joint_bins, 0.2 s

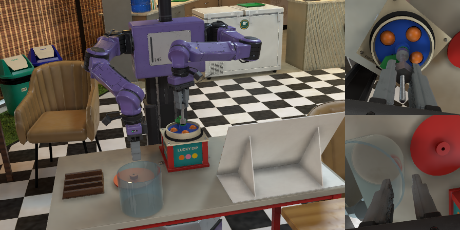R joints 89 23 75 46 -52 -94 -39, 664 -240 159, 0 0 -100, -100 1 0, 30. L joints 85 15 98 92 -54 -119 -38, 461 -27 245, 0 0 -100, 42 -91 0, 22. Torso joints 784. Base. Camera 1896 -327 770, -92 17 -36, 20 98 -5

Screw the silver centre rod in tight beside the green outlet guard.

127 127 128 127 128 128 127 81 115 125 141 128 125 112 56 1 129 128 128 128
